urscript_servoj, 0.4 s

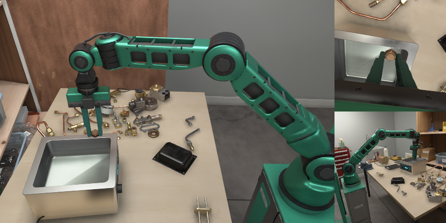R joints 15 45 2 57 -17 78 -94, 994 -187 192, -2 9 -100, -99 -14 0, 26. Camera 774 501 830, -3 -79 -62, -100 1 4
servoj([0.2554, 0.7887, 0.0375, 0.9986, -0.3024, 1.3688, -1.6449])
rq_move(202)

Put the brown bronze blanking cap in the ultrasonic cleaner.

servoj([0.1058, 0.8339, -0.1082, 1.0837, -0.2760, 1.2029, -1.6374])
rq_move(254)
